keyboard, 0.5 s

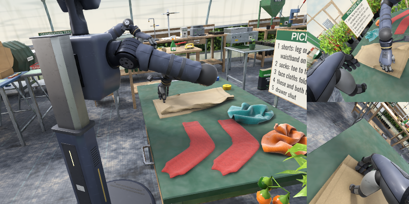R 16 478 1193, 1 100 -2, -25 3 97, 43, tips 15 17 124, 21 76 125, 4 75 126, -13 76 121, -28 77 109. L -49 194 1342, 16 98 -8, -90 17 41, 50, tips 15 -14 124, 21 -79 125, 4 -80 125, -13 -80 122, -28 -82 109. Base. Camera 1317, -3 38 92, 100 9 0

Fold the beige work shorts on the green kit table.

R> d1 s7 x17 thumb 0 6 0 index 0 -8 0 middle 0 -10 0 ring 0 -8 0 little 0 -8 0
